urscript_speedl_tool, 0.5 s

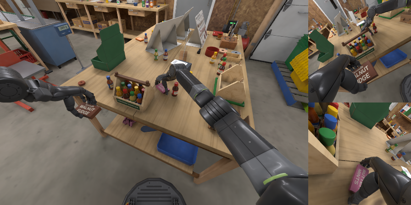R 52 528 603, -1 100 0, -54 -1 84, 96, tips 15 -15 121, 21 108 123, 4 109 124, -12 110 120, -28 107 100. L -275 368 291, 15 99 -8, -42 -1 -91, 51, tips 15 -13 125, 21 -79 126, 3 -79 126, -13 -80 122, -28 -75 109. Base. Head 0 46. Camera 1380, 0 75 67, 100 0 0

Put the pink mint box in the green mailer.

speedl(in_tool([0.000, 0.000, 0.000, 0.00, 0.00, 0.00]), a=5) # right
rq_move(37) # right
set_thumb([0.000, 0.024, 0.006]) # right
set_index([0.000, -0.034, 0.004]) # right
set_middle([0.000, -0.035, 0.003]) # right
set_ring([0.000, -0.041, 0.004]) # right
set_little([0.000, -0.024, 0.014]) # right
speedl(in_tool([0.000, 0.000, 0.000, 0.00, 0.00, 0.00]), a=5) # left
rq_move(159) # left
set_thumb([0.000, 0.000, 0.000]) # left
set_index([0.000, 0.000, 0.000]) # left
set_middle([0.000, 0.000, 0.000]) # left
set_ring([0.000, 0.000, 0.000]) # left
set_little([0.000, 0.000, 0.000]) # left
set_base([0.000, 0.000, 0.000])
set_head([0.00, 0.00])
